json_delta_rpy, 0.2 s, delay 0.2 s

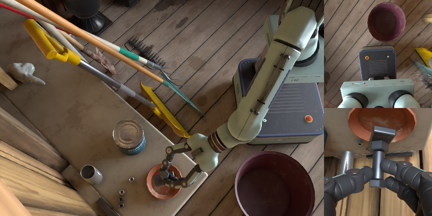R 604 -751 1043, 34 -75 -56, 91 41 0, 12, tips 0 -18 175, 15 12 175, -15 21 178. L 532 -27 1282, 0 0 -100, 0 -100 0, 152, tips 0 92 177, 15 -91 178, -15 -91 178. Camera 769 -769 1990, -38 1 -93, 4 100 -1

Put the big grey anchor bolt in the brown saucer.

{"right": {"position": {"x": 0.9, "y": -0.5, "z": -14.2}, "rotation": {"roll": 0.3, "pitch": -0.1, "yaw": 0.0}, "grip": 0.00, "thumb": {"thumb_x": 0.0, "thumb_y": -0.4, "thumb_z": 1.6}, "index": {"index_x": 0.0, "index_y": -1.3, "index_z": -0.4}, "middle": {"middle_x": 0.0, "middle_y": -0.9, "middle_z": 0.1}}}
